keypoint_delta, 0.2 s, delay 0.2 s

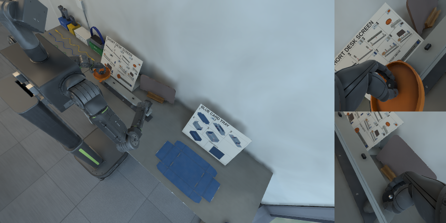R -35 1115 626, -1 100 -1, 28 1 96, 22, tips 8 20 104, 20 53 105, 4 56 105, -8 34 49, -18 33 45. L -415 1110 935, -1 100 0, -75 -1 -66, 21, tips 11 -21 104, 19 -53 104, 5 -57 105, -8 -33 49, -18 -34 44. Base. Camera 1251, 10 87 47, 99 -12 0

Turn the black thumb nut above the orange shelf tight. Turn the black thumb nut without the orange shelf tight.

R501499497489501535517500469t510523493i499493497m500489496r500500499l500501499 L495501504510499531490499466t504479493i500503499m500510497r500499499l500499499 B500500500
